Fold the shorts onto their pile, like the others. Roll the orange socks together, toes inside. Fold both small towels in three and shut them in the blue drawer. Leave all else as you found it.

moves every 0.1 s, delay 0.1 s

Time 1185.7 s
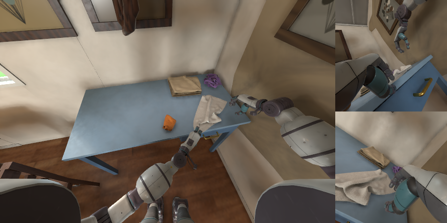C552 R617647376496598520479480596049t521523653i530593655m505593654e656602231 L555681345544560567468580450014t522460653i529426655m506426654e432657227 E500552

L501497500t500497500i500505500m500505500
Lt499497500i500505500m500505500
Lt499496500i500505500m500505500
Li500506500m500505500
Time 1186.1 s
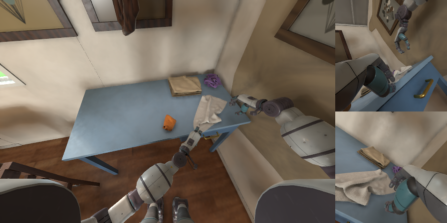C552 R617647376496598520479480596049t521523653i530593655m505593654e656602231 L555680345544560567468580450005t522457653i529432655m506432655e432658226 E500552

Lt500496501i500506500m500505500
Lt500495500i500506499m500505500
Lt500493499
Lt501494498i500505498m500503498
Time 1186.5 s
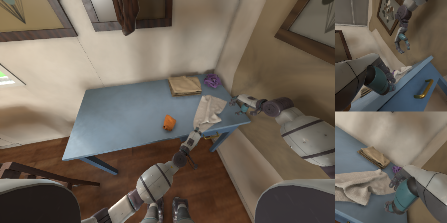C552 R617647376496598520479480596049t521523653i530593655m505593654e656602231 L555680345544559567468580450000t521456654i530436655m506436656e432658226 E500552

Lt502488496i500509497m500505497
Lt502482494i499513495m501507496
Lt503479493i499515494m501508496
L501499501
R501499500 L502494505i499513495
R503498499 L503488509499499500500e505501505
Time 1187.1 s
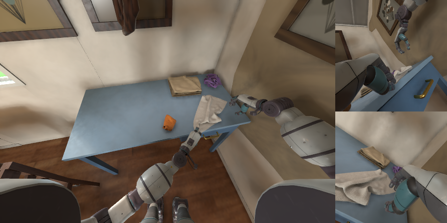C552 R617647376496598520479480596049t521523653i530593655m505593654e656602231 L555679345544559567468580450000t520453653i531439654m506437655e433658226 E500552

R504497499501500500500 L504480514e504500513
R504498499 L504474521499498501500e502500522
R504498500501500500500 L506470524499498501500e500499531
R504500499 L506472520498498502500t503485495i499507497m500505497e495498535
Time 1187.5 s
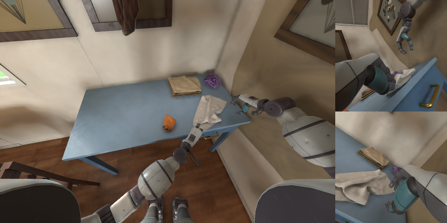C552 R618645376496598521479479595049t521523653i530593655m505593654e657601230 L556674349543560567468580449000t520454654i530441654m506438655e434658231 E500552

R505495499501500501500 L506467519499499502500t502489497i499504498m500503498
R504494498502500501500 L505467518498499501500
R504496498 L504467518498499501500
R503497498501500500500 L504467517498499501500i500503499e497493537
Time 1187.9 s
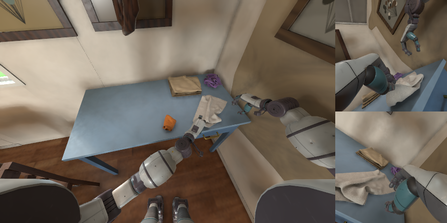C552 R620644376495597522479478595049t521523653i530593655m505593654e658599228 L559662357540562567468578447000t519454654i530442653m505438655e433656244 E500552

R503495499501500500500 L504466517499499501500e498492536
R502496498501500500500 L504467516498499501500e500491534
R502495498502500500500 L503465516e501491533
R502495497 L502465516499499501500e502490533
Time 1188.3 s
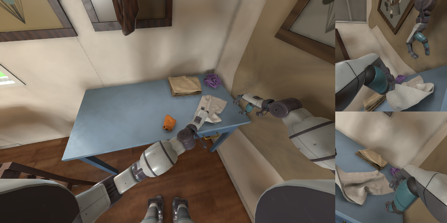C552 R621642375495597524479476595049t521523653i530593655m505593654e658598227 L561647365538565566468576444000t519453654i530443653m505437655e432653258 E500552

R502496497501500501500 L502466515499499501500e503490532
R502493498502500501500 L503464515499499501500e505489531
R502495498 L503464514498499501500e506488531
R502495497501500500500 L503464514e506487530
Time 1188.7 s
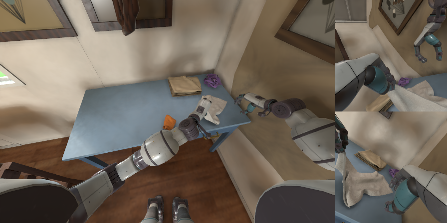C552 R622640374494596526480473594049t521523653i530593655m505593654e659597225 L561633371537566565468575442000t519453654i530442653m505437655e433649271 E500552

R502494498501500500500 L502463514499499500500e506487529
R501494498502500500500 L501463513499499501500
R501495498 L500464512498499501500
R501494498502500500500 L500464511
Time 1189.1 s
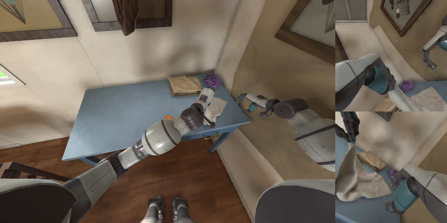C552 R623638373494596528480471594049t521523653i530593655m505593654e659597223 L562618376535568565468574441000t519453654i530442653m505437655e436644283 E500552

R501494499 L499463510499499501500e507485526
R500495499501500501500 L499462509499499501500e507484527
R500494500501500501500 L498462509499499501500t503489497e507483526
R500494500502500501500 L497463508498499501500t503490497e508484524
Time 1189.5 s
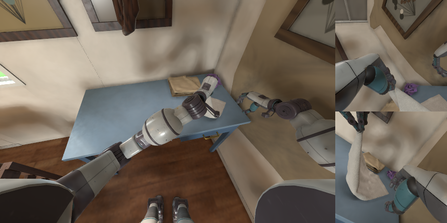C552 R623636373494595530480470593049t521523653i530593655m505593654e659596222 L562604380534569564467572439000t519453654i530442653m505437655e438638294 E500552

R500495499 L496461506498498501500e509483523
R499496499501500500500 L495459504t503489497e509483523
R499495499501500500500 L494458504499498500500e509482523
R499495499502500500500 L493460504498498501500t503490497e509481523
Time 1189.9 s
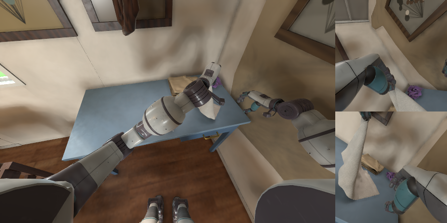C552 R623634373493595532480468592049t521523653i530593655m505593654e659596221 L561591383532571563468571437000t519453654i530442653m505437655e442632303 E500552

R498494499 L492459503e507478525
R498494500502500501500 L492459502499498501500t503488496i499504498m501504498e497468532
R498495499 L491462502499498501500t503489497i499503499e493466533
R498494500502500500500 L490461503499498501500e492463532
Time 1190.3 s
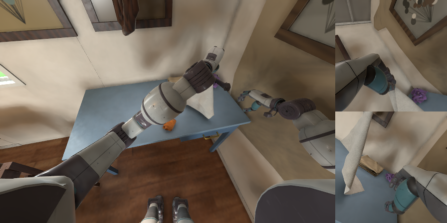C552 R622631372493594534480465592049t521523653i530593655m505593654e659597220 L557572384530572562469569435000t520453654i530442653m506437655e443623313 E500552

R497495499 L489466502498499501500t503489497m500504499e489462530
R497494499502500500500 L488467502498499501500e490466525
R497493499 L486471502498498501500t503487496i500505498m500505498e491470520
R495492499502500501500 L485474502t503488497i500504499e485468519
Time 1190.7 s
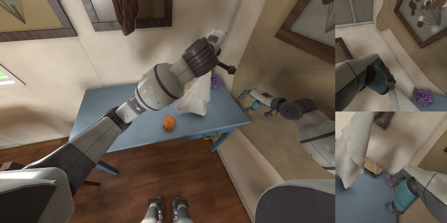C552 R621629372493593536480463591049t521523653i530593655m505593654e658597219 L553558385528574562469568433000t520453654i529441654m506438655e439608325 E500552

R493491499502499501500 L480475502499498500500t503489497m501504498e479468517
R489491499503499501500 L474478502498498500500t503488496i500505498e474471514
R486490500503499501500 L469480499498499501500t502489497e472477509
R484490501503499501500 L466481498498499501500i500504499m500504498e473483504
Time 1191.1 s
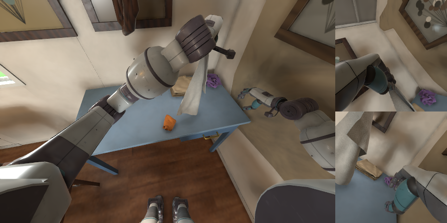C552 R618626372491592539480460590049t521523653i530593655m505593654e658598218 L545549386526575561471566431000t520453654i530442653m506437655e432597331 E500552

R484489501503498500500 L466484498t502490497i499503499e475489500
R486491500 L470488498499499500500
R489494500501499500500 L476493499499499501500
R493495501 L485494499499499501500
